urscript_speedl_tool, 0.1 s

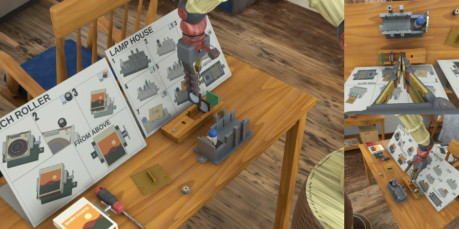R 26 1066 1314, 0 100 0, -69 0 -72, 3. Base. Camera 1206, -3 67 75, 100 4 0

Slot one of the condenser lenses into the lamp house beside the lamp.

speedl(in_tool([0.184, 0.032, -0.095, 0.02, 0.11, 0.03]), a=5)
rq_move(255)
set_base([0.000, 0.000, 0.00])
